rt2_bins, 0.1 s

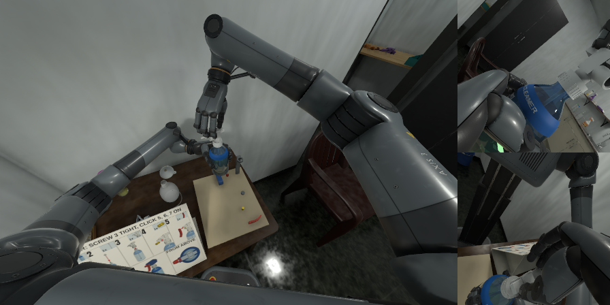R 497 86 490, 0 3 -100, -94 33 1, 33, tips 16 21 124, 26 71 125, 6 71 123, -15 71 121. L 492 70 351, -75 -66 -2, -66 75 1, 61, tips 10 -1 124, 26 -78 124, 6 -78 125, -16 -82 121. Base. Head 6 49. Camera 128 7 805, 66 7 -75, 10 -100 0

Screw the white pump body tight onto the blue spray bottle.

0 128 128 128 128 128 128 173 128 128 128 128 128 128 128 128 128 128 128 128 128 128 128 128 128 128 134 128 128 128 128 128 128 128 128 128 128 128 128 128 128 128 128 128
